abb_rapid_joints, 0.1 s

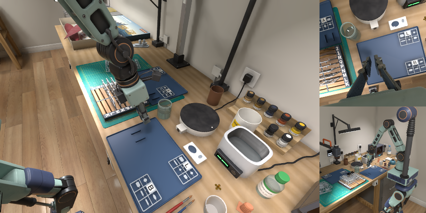R joints 1 30 4 123 -12 13 13, 504 9 906, 26 -1 -97, 0 -100 1, 14. Torso joints 400. Base. Camera 322 -351 1338, 42 60 -68, 85 -52 6
MoveAbsJ [1.4,29.9,3.6,122.6,-12.5,12.7,13.2], vmax, fine, tool0;
g_MoveTo 14.0;
Set_torso [400.4];
Set_base [0.0,0.0,0.0];

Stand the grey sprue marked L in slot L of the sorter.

MoveAbsJ [10.0,36.0,7.5,110.3,-9.6,28.3,4.1], vmax, fine, tool0;
